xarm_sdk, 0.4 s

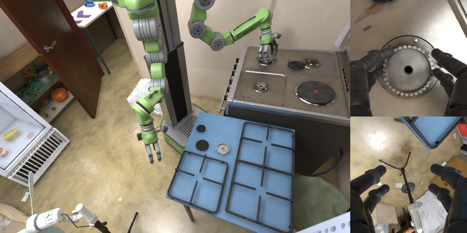R 387 -536 888, 25 -27 -93, 89 -32 33, 69, tips 18 -43 147, 18 42 147, -18 42 147, -18 -42 147. L 402 474 876, 39 -5 -92, -12 -99 0, 59, tips 18 43 147, 18 -32 146, -18 -52 147, -18 51 147. Base. Camera 846 -653 1659, -55 34 -76, 68 72 -16
right.set_servo_cartesian([387.0, -535.9, 888.1, 160.3, 9.5, 66.9])
right.set_gripper_position(465)
right.move_thumb(18.4, -42.8, 146.5)
right.move_index(18.4, 42.3, 146.8)
right.move_middle(-18.4, 42.3, 146.8)
right.move_ring(-18.4, -42.3, 146.8)
left.set_servo_cartesian([402.1, 473.8, 876.4, 179.9, -23.0, -6.7])
left.set_gripper_position(401)
left.move_thumb(18.4, 43.2, 147.1)
left.move_index(18.4, -32.2, 146.1)
left.move_middle(-18.4, -51.6, 146.6)
left.move_ring(-18.4, 51.0, 146.6)
base.move(0.0, 0.0, 0.0)

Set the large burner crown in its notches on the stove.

right.set_servo_cartesian([386.8, -536.3, 888.0, 160.2, 9.4, 66.9])
right.set_gripper_position(470)
right.move_thumb(18.4, -43.4, 145.8)
right.move_index(18.4, 42.6, 146.8)
right.move_middle(-18.4, 42.6, 146.8)
right.move_ring(-18.4, -42.7, 146.8)
left.set_servo_cartesian([402.1, 473.9, 871.5, 179.9, -23.0, -6.7])
left.set_gripper_position(402)
left.move_thumb(18.4, 43.5, 146.6)
left.move_index(18.4, -32.1, 146.1)
left.move_middle(-18.4, -35.7, 146.3)
left.move_ring(-18.4, 35.0, 146.3)
base.move(0.0, 0.1, 0.0)
